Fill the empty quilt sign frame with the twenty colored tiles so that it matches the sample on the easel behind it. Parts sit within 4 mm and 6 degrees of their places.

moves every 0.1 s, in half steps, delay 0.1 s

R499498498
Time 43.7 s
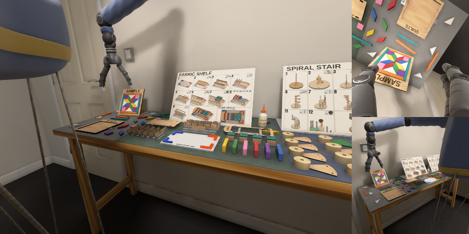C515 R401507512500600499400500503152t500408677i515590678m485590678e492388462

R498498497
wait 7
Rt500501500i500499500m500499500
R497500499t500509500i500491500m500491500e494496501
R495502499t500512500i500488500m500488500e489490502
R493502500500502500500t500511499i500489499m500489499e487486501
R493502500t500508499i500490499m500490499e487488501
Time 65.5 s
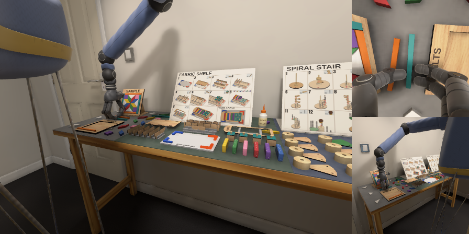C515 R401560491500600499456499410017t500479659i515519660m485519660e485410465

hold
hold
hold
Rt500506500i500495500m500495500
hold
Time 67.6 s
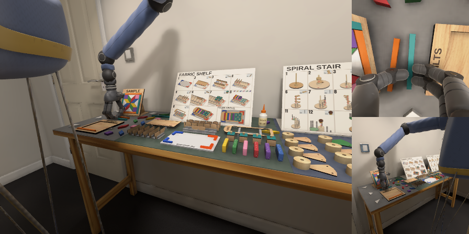C515 R401561491500600499456500410005t500485658i515513660m485513660e485410465

R495486496500504500500e514518496
R493480492500512500500
R484476481500534500500
R470472471500556500500
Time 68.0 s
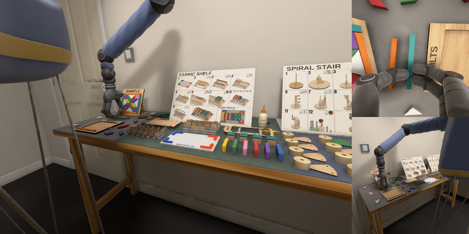C515 R400557489500600500446500416005t500485658i515513660m485513660e488411465

R460480459500574500500e494524501
R457484458500582500500e489530502
R453490455500586500500e485538502
R455498454500588500500e487544501
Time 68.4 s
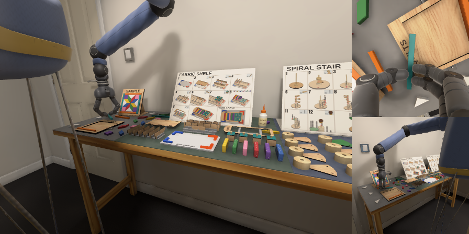C515 R391554481500600500409499459005t500485658i515513660m485513660e486417465

R456498456500588500500e482542501
R456500456500588500500e479546500
R457504458500582500500e479542500
R465508463500568500500
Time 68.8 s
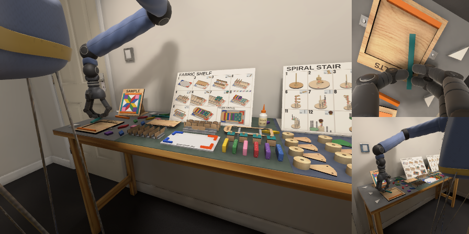C515 R381555471499600500404500527005t500485658i515513660m485513660e481426465

R474506476500548500500
R486506485500526500500
R494502494
hold
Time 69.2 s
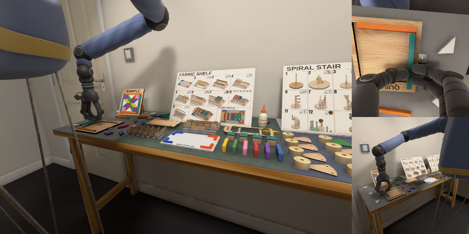C515 R379556469500600500410500543005t500485658i515513660m485513660e479430465

R499498498500500500500
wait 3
R496502498
R496506498500502500500
R497508495
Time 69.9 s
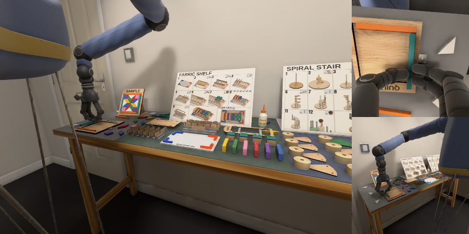C515 R379557468499600500410500543005t500485658i515513660m485513660e479431465

R497508495
R497506495
R497504495
R496504498
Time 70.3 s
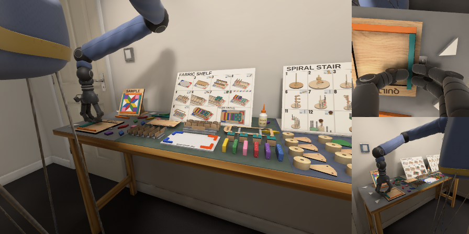C515 R378559468499600500410500544005t500485658i515513660m485513660e479432465

R497504499
R497502499
R495500499
hold
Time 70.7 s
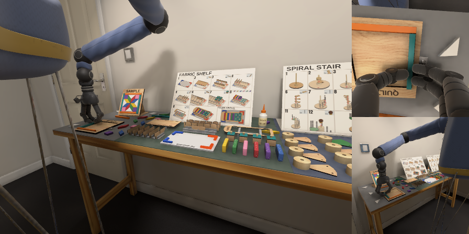C515 R378560468499600500410500544005t500485658i515513660m485513660e478433465

hold
R499498498
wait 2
R499496498t500504498i500497499m500497499
Rt500501500i500499500m500499500
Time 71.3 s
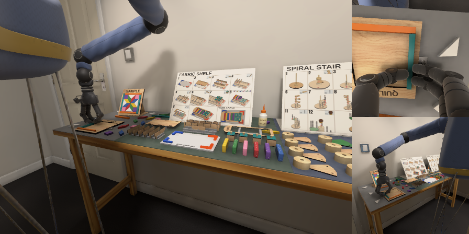C515 R378560468499600500410500544005t500485658i515513660m485513660e478433465

R497494499t500499500i500501500m500501500
R501490497t500497500i500502500m500502500
R510478494500492500500t500496500i500504500m500504500
R528464488500480500500t500490500i500510500m500510500
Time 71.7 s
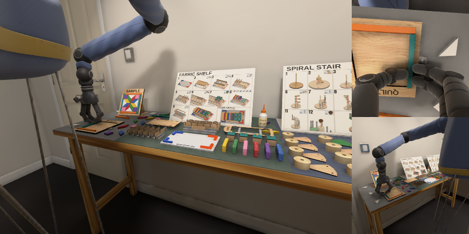C515 R379558467499600500409500542010t500482659i515515660m485515660e480432465

R559458477500458500500t500488500i500513500m500513500e559452494
R587462466500438500500t500491500
R606476459499426498500
R616488456499420498500
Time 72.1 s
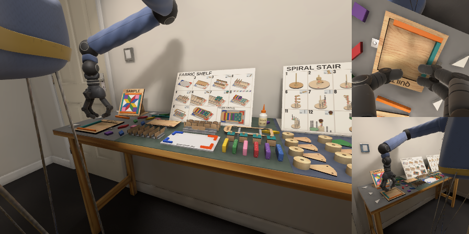C515 R399550460499600500400499495034t500471659i515527660m485527660e495422462

R620496456499418498500e603468463
R619498454499416498500e605468458
R617504455499416498500e604476451
R614512457499420498500e601488446
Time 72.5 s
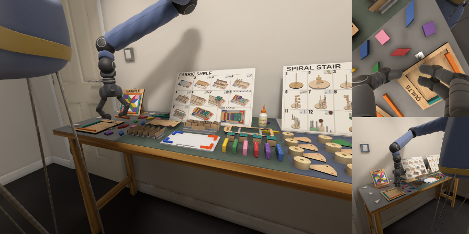C515 R421551452499600500417500444034t500471659i515528660m485528660e518416453

R601524462499430498500e586496450
R581538469499442498500
R551540480499462498500
R525534488499480498500
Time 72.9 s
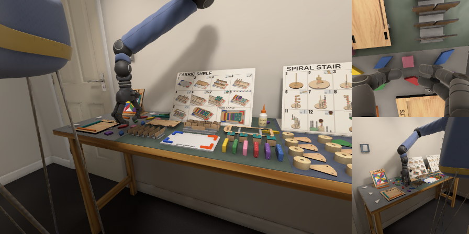C515 R439559446500600500449499414034t500471659i515528660m485528660e532417444

R507520496
R501510497
hold
hold
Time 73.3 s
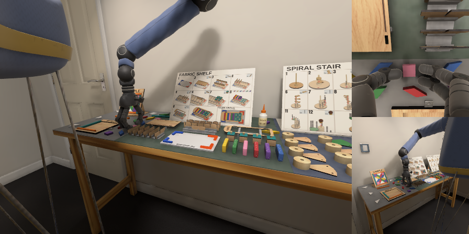C515 R440561445500600499450499413034t500471659i515528660m485528660e533419444

hold
R502498499500496500500
R504498500500490500500
R506496499500488500500
R505496497500490500500
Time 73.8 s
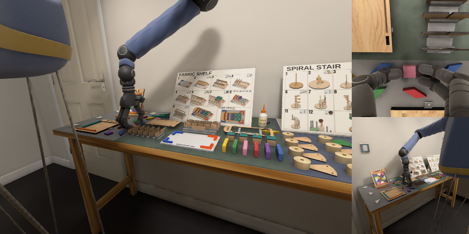C515 R441561445500600499454499411034t500471659i515528660m485528660e534418443

R502498496500494500500
hold
hold
hold
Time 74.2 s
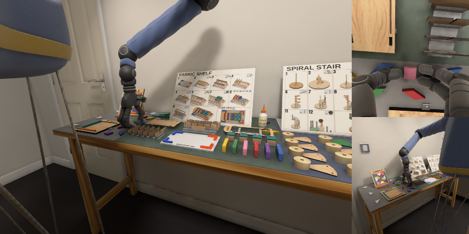C515 R442561445500600499458499409034t500471659i515528660m485528660e534418443

Rt500506500i500495500m500495500
hold
Rt500505500i500495500m500495500
Rt500503500i500495500m500495500
Ri500495500m500495500
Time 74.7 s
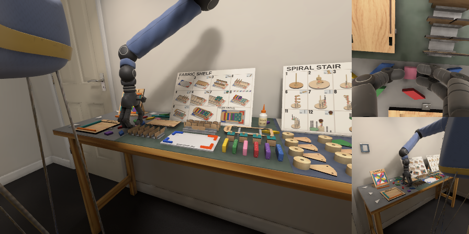C515 R442561445500600499458499409023t500476659i515522660m485522660e534418443

Rt500498499i500499499m500500499
Rt500500499i500499499m500499499
Rt500502498m500499499
Rt500503499i500497499m500497499
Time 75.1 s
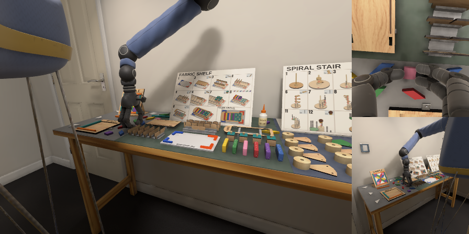C515 R442561445500600499458499409023t500476658i515521660m485521660e534418443

hold
hold
R497496499t500503499m500497499
R497492499t500504499i500497499
R495484499
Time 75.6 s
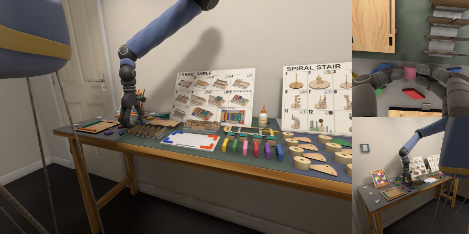C515 R442561445500600499458499409022t500476658i515520660m485520660e534418443

R487474498i500496499m500497499
R465462500t500504498e478476518
R438454501e447474533
R410458504e423482547
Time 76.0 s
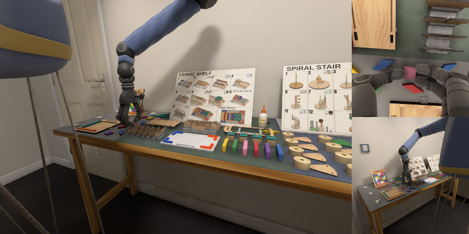C515 R437555445500600499458499409022t500476659i515520660m485520660e528414447

R392472505m500496499e404494554
R380484505i500496498
R377494504t500505498
R376498502e380516544
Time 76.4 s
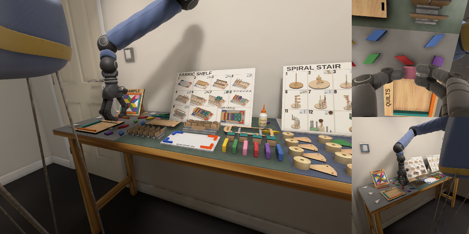C515 R411550447500600499458499409022t500476659i515520660m485520660e506414459

R376500502e381514539
R377504504e386518531
R386512504t500505497
R407522503i500495498
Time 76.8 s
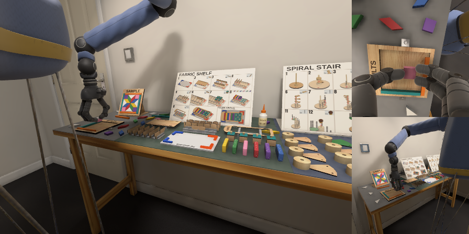C515 R388551448500600499458499409022t500476659i515520660m485520660e480417466

R428528500
R461520500
R484508500
R496502498
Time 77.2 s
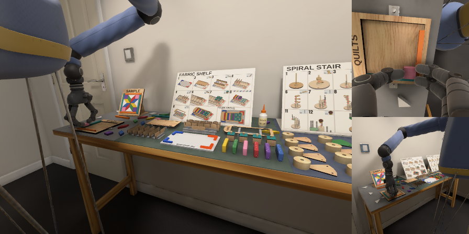C515 R376556449500600499458499409022t500476659i515520660m485520660e471422467

R498500497
hold
hold
hold
R500502500
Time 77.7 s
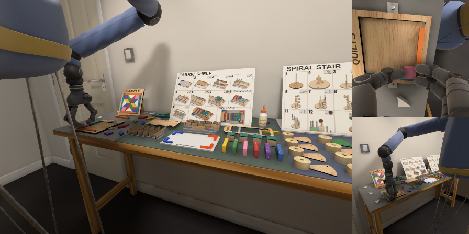C515 R376557448500600499458499409022t500476659i515520660m485520660e471423467

R500504500502502499500
R500508500
R497508499
R495504499
